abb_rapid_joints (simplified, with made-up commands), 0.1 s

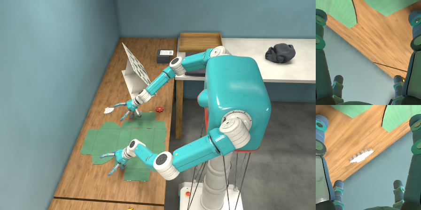R joints 49 38 -73 67 16 -36 75, 639 -272 884, 74 1 -68, 68 2 74, 126, tips 0 -71 124, 72 0 123, 0 72 123, -72 0 123. L joints 56 23 -81 64 13 -49 88, 627 142 884, 74 2 -67, -67 -3 -74, 126, tips 0 72 124, 73 0 123, 0 -73 123, -73 0 123. Torso joints 595. Base. Camera 249 984 2102, 9 -74 -67, -100 -8 -4
T_ROB_R: MoveAbsJ [49.3,38.1,-73.3,67.1,15.9,-36.4,74.8], v10, fine, tool0;
T_ROB_R: g_MoveTo 126.1;
T_ROB_R: Set_thumb [0.0,-71.4,123.6];
T_ROB_R: Set_index [72.4,0.0,123.3];
T_ROB_R: Set_middle [0.0,72.4,123.3];
T_ROB_R: Set_ring [-72.4,0.0,123.3];
T_ROB_L: MoveAbsJ [56.1,23.0,-80.8,63.5,12.9,-49.1,88.2], v10, fine, tool0;
T_ROB_L: g_MoveTo 126.1;
T_ROB_L: Set_thumb [0.0,71.5,123.6];
T_ROB_L: Set_index [72.8,0.0,123.1];
T_ROB_L: Set_middle [0.0,-72.8,123.1];
T_ROB_L: Set_ring [-72.8,0.0,123.1];
Set_torso [595.0];
Set_base [0.0,0.0,0.0];

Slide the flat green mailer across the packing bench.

T_ROB_R: MoveAbsJ [48.4,38.6,-72.7,69.7,14.2,-38.2,75.9], v150, fine, tool0;
T_ROB_R: Set_thumb [0.0,-72.5,123.2];
T_ROB_R: Set_index [72.3,0.0,123.3];
T_ROB_R: Set_middle [0.0,72.3,123.3];
T_ROB_R: Set_ring [-72.3,0.0,123.3];
T_ROB_L: MoveAbsJ [55.4,23.2,-80.7,65.5,11.4,-50.7,89.4], v80, fine, tool0;
T_ROB_L: Set_thumb [0.0,72.7,123.1];
